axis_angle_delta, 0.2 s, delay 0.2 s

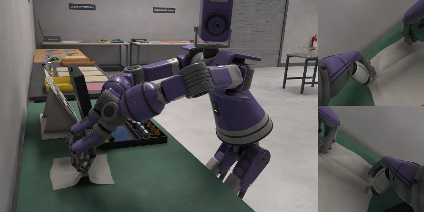R 653 34 46, 2 0 -100, 100 -7 2, 38, tips 15 20 124, 24 74 125, 6 74 126, -10 40 66. L 664 203 49, 1 0 -100, -100 7 -1, 0, tips 15 -39 123, 24 -50 125, 5 -49 124, -10 -43 56. Base. Camera 775 1207 556, -34 -90 -27, -94 34 3

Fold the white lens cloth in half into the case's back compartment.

right position: -0.1 0.2 -0.2; rotation: 0.81 0.58 -0.01 0.4; gripper: 3.9; thumb: 0.0 0.0 0.0; index: 0.0 0.0 0.0; middle: 0.0 0.0 0.0; ring: 0.0 0.0 0.0
left position: 0.0 0.0 0.0; thumb: 0.1 -1.1 -0.4; index: -0.3 0.6 -0.2; middle: 0.0 0.6 -0.3; ring: 0.0 0.0 0.0
base: 0.0 0.0 0.0
